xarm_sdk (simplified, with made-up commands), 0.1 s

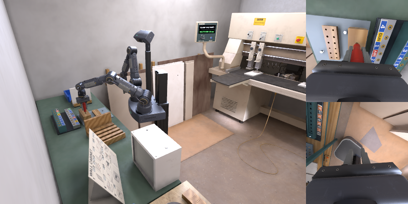R 153 -419 84, 0 0 -100, -70 -71 0, 24. L 600 -6 137, 0 1 -100, 96 29 0, 27. Base. Camera 428 1677 946, -26 -86 -43, -96 29 -1
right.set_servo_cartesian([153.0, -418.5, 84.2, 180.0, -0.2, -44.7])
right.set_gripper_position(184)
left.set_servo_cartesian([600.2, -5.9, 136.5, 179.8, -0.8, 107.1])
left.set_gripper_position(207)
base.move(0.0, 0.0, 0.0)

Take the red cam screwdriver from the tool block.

right.set_servo_cartesian([152.9, -418.6, 84.2, 180.0, -0.2, -44.7])
left.set_servo_cartesian([599.7, -5.9, 152.4, 179.9, -0.6, 107.1])
left.set_gripper_position(0)
base.move(0.0, -0.2, 0.0)
